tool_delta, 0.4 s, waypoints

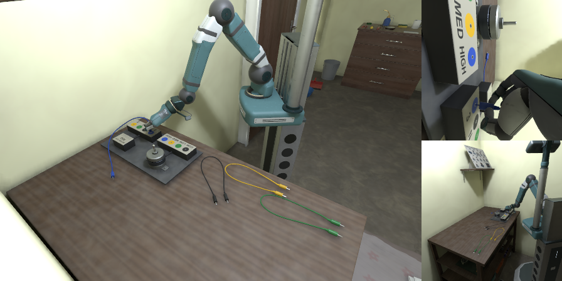R -301 591 896, -71 66 25, -43 -13 -90, 2, tips 16 32 107, 19 54 109, 7 45 63. Base. Camera 667, -1 60 80, 100 2 0

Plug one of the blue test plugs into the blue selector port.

R505499504499499502498t504520487i505478482m500501499 B500500500
